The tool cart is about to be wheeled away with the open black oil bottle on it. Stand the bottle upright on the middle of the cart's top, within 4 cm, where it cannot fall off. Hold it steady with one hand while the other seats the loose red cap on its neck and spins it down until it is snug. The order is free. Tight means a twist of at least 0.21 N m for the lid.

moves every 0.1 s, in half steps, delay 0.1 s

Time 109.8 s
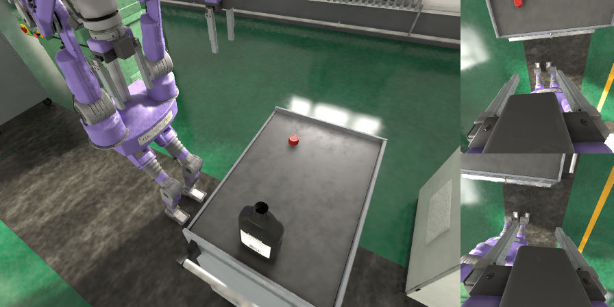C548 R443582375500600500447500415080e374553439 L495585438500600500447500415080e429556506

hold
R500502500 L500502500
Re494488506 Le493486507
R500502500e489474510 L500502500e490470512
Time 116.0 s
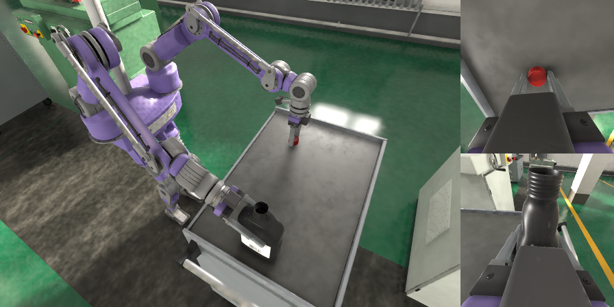C548 R520650315578535447444500417057e416565401 L557677422500600500443500418039e477579476

L500500500500500500490
L500500500500500500490
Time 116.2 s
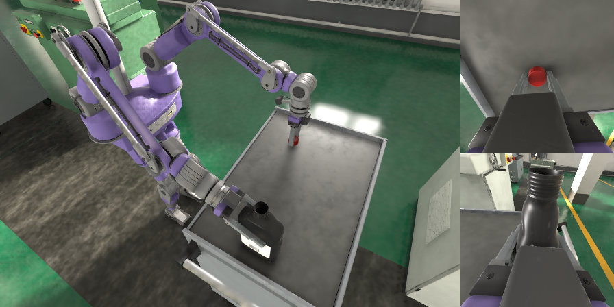C548 R520650315578535447444500417057e416565401 L557677422500600500443500418039e477579476

hold
hold
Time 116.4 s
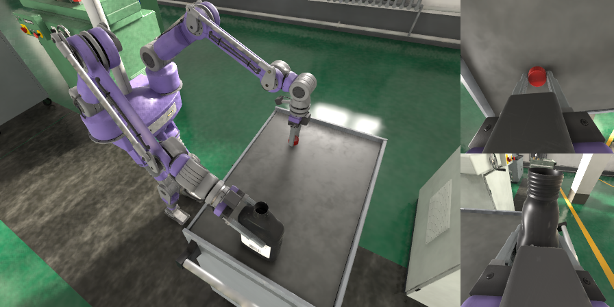C548 R520650315578535447444500417057e416565401 L557677422500600500443500418039e477579476

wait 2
R500488500 L496476502501500503500
R501472503 L493450503501498503500
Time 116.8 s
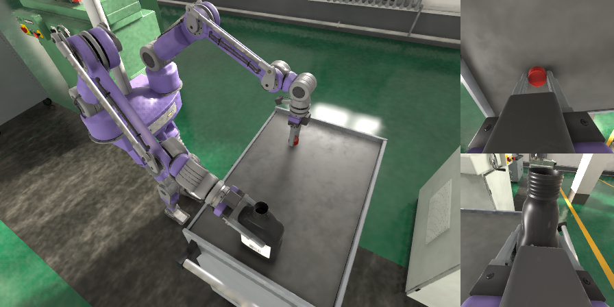C548 R520650315578535447444500417057e416565401 L557677422500600500443500418039e477579476

R499454513 L489420502501484503500
R496446528498498499500 L482400503502466504500
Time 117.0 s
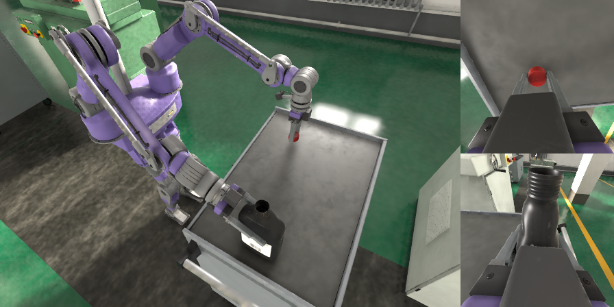C548 R520646316577535447444500417057e415564402 L556670422499600500445500416039e476577477

R496458554498494499500 L475392498502444504500
R497476579500492500500 L472394492502428504500
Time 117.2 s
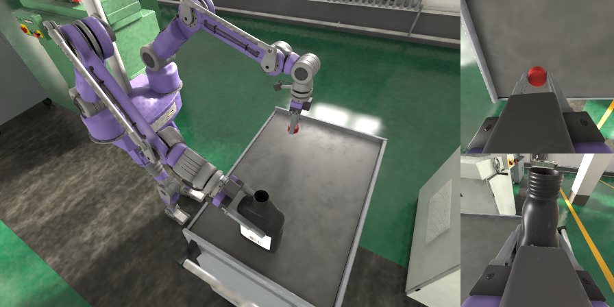C548 R520641320578534448445500417057e413560405 L554658422497600501460500409039e473573478

R500490593500492500500 L471396486501424503500
R499494594500492500500 L466398483500422504500
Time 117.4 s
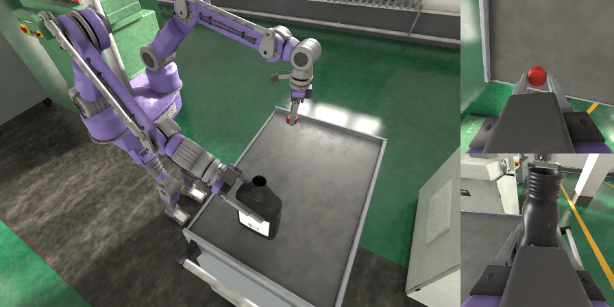C548 R520639329580535451447500415057e411557409 L551646421495600501487500401039e470569480

R499496594500490500500 L462400478500420504500
R499498594500490500500 L459402471500420504500
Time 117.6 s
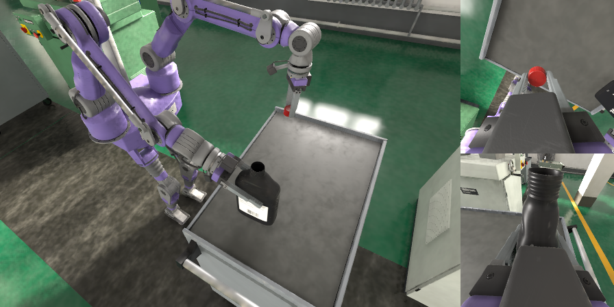C548 R519639340581535453450500413057e409554413 L547635418494600499517500402039e468566481

R499500594500492500500 L452408464497422505500
R499498594500492500500 L445416460497422505500
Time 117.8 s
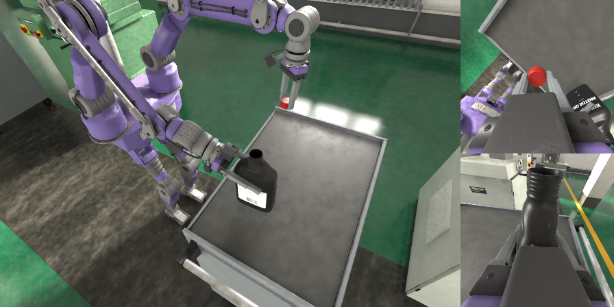C548 R519639350583535456453500412057e408552416 L542624415493600497546501411039e465564481

R497498593500490500500 L434428455496422502500
R498498592501490498500 L424440451496420502500
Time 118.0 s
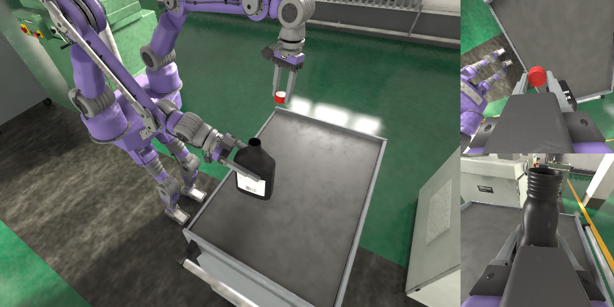C548 R519639360584535458456500410057e407550420 L536615410493600494570501428039e462561481

R498498584501492498500 L426458452496420502500
R497498574500492500500 L432476458496424502500
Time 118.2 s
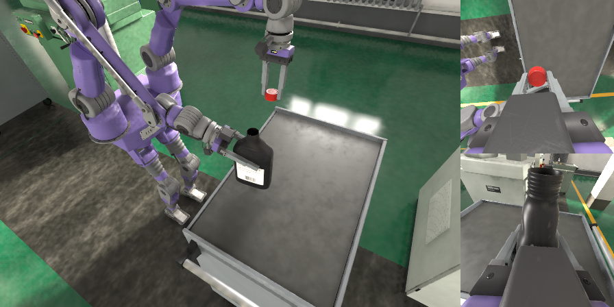C548 R519639370586534462459501409057e406549423 L527609405495599490588500453039e457558482

R499498561 L442488465497438501500
R499498549500494500500 L450496470497456501500
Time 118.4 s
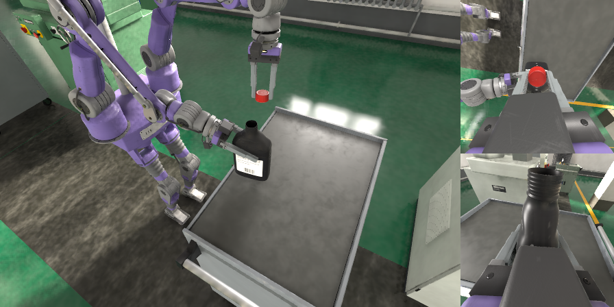C548 R519640378587534464461500408057e405548425 L520607400497599488598500478039e452554483

R500498538 L462500478497476501500
R500498526 L474500485
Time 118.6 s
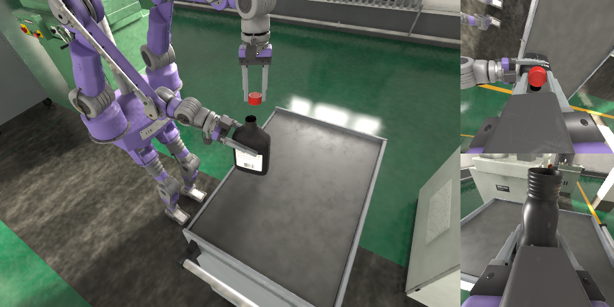C548 R519640382587534466463501407057e405548427 L515607397499599487600500492039e449552484

R499498516500498500500 L485500493
hold
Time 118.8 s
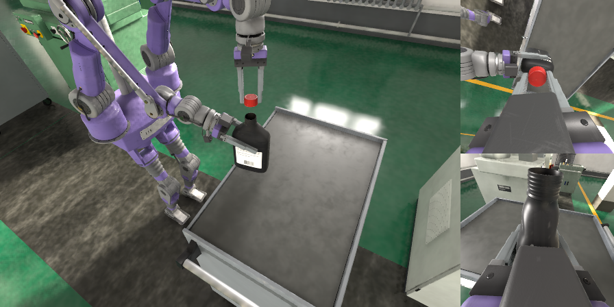C548 R519640385587534466463500407057e404547428 L513607396499599486600500493039e447551484

hold
hold
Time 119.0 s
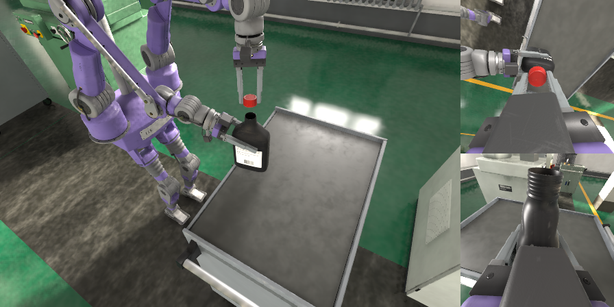C548 R519640385588534466464500407057e404547428 L513607396499599486600500493039e447551484

hold
hold
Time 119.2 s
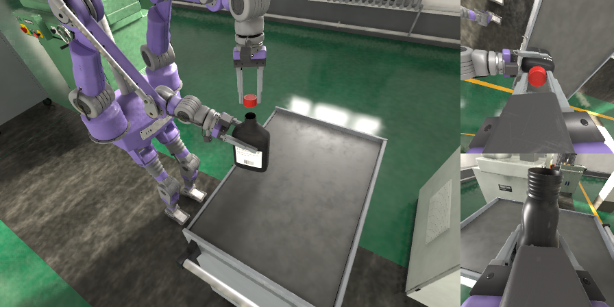C548 R519640385588534466464500407057e404547428 L513607396499599486600500493039e447551484

L500500500
hold
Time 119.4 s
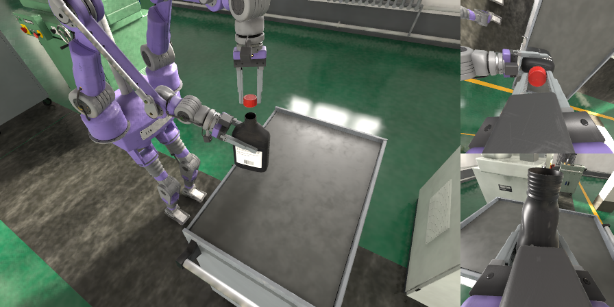C548 R519640385588534466464500407057e404547428 L513607396499599486600500493039e447551484

hold
hold
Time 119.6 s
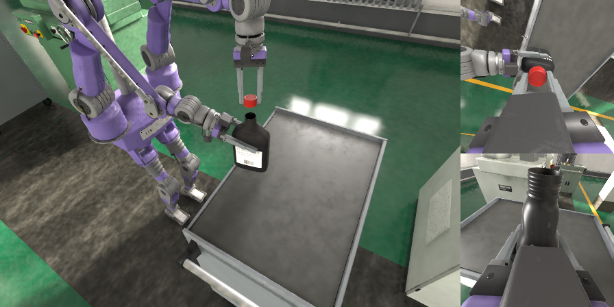C548 R519640385588534466464500407057e404547428 L513607396499599486600500493039e447551484

L499508487
L499518476500498500500
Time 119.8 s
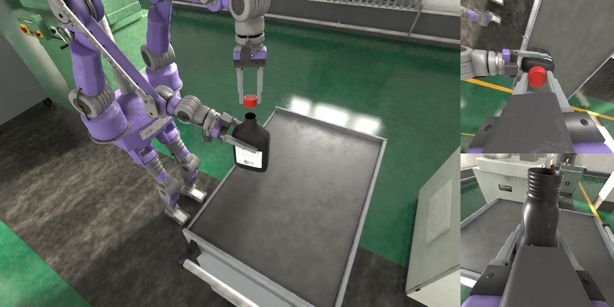C548 R519640385588534466464500407057e404547428 L513608395499599486600500493039e447551484

L498518473
L497514475
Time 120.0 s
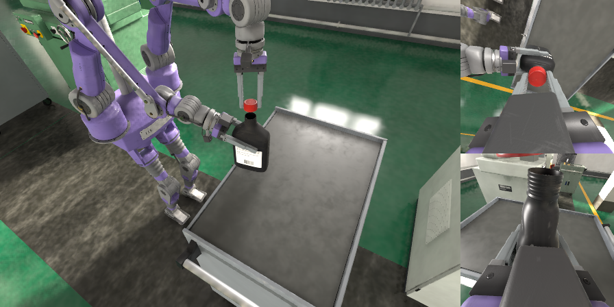C548 R519640385588534466464500407057e404547428 L513610392499599486600500494039e448553482

L496508483
L499506490
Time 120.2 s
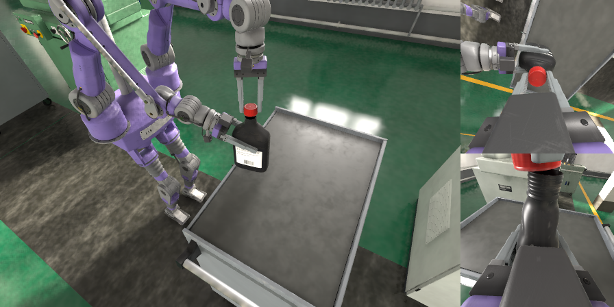C548 R519640385588534466464500407057e404547428 L513611390499599487600500494039e449554480

L500502493
L499502494
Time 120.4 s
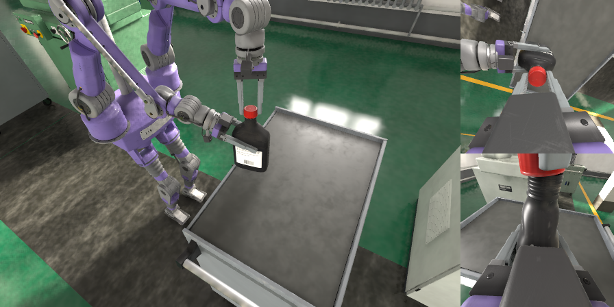C548 R519640385588534466464500407057e404547428 L513612389499599486600500494039e449555479

L499502494
L499500494
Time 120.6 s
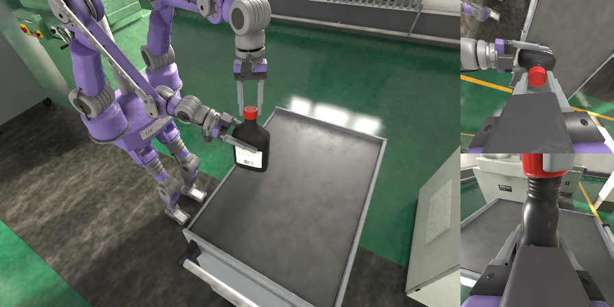C548 R519640385588534466464500407057e404547428 L513612388499599486600500494039e449555479

L499500497507500500500
L498502499514500500500
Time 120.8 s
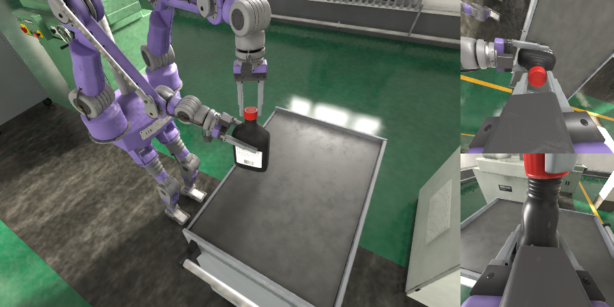C548 R519640385588534467464501407057e404547428 L513612388499599487600500494039e449555478

L499506502517500499500
L499506502517500499500
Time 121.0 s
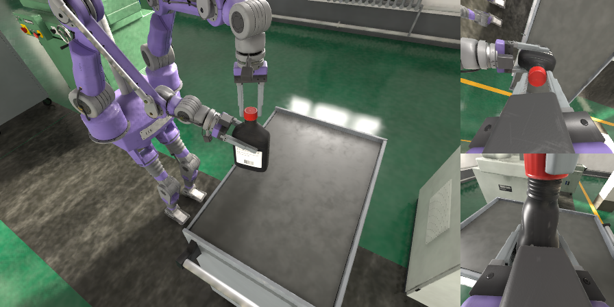C548 R519640385588535466464501407057e404547428 L513612388499600494600501494039e451558475

L499504502511500498500
hold
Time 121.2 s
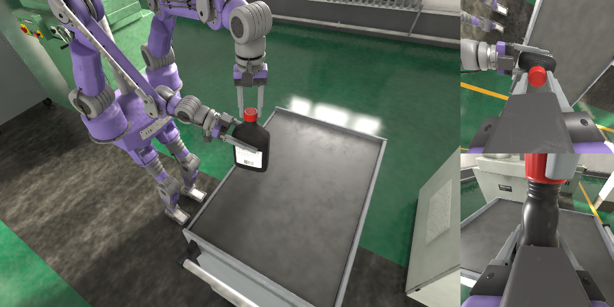C548 R519640385588534466464501407057e404547428 L512613388499600500600501494039e452560472

L499500502500500500500
hold
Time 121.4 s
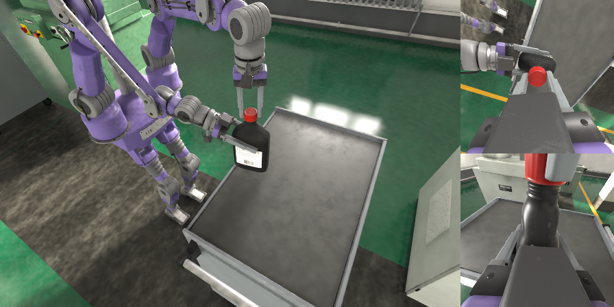C548 R519640385588534466464500407057e404547428 L512613388500600500600500494039e452561471

hold
L500504500
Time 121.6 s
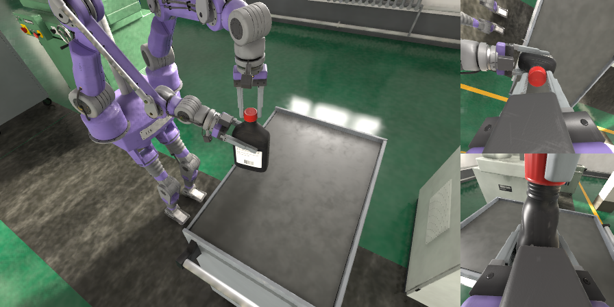C548 R519640385588534466464500407057e404547428 L512613388500600500600500494039e452561471

L499508502
L499510502
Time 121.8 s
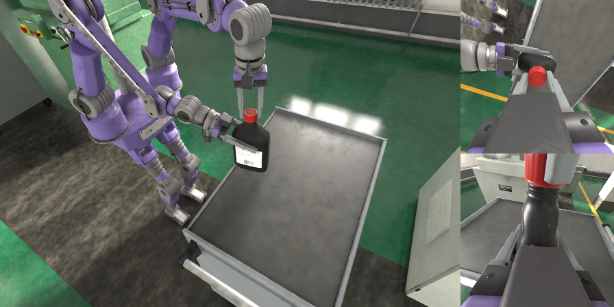C548 R519640385588534466464500407057e404547428 L513614388500600500600500494039e452561471

L499510502
L500506500
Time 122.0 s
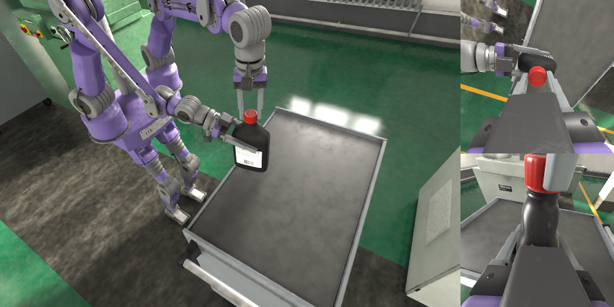C548 R519640385588534466464500407057e404547428 L512615388500600500600500494039e452561472

L500502500500504500500
L500502500500520500500
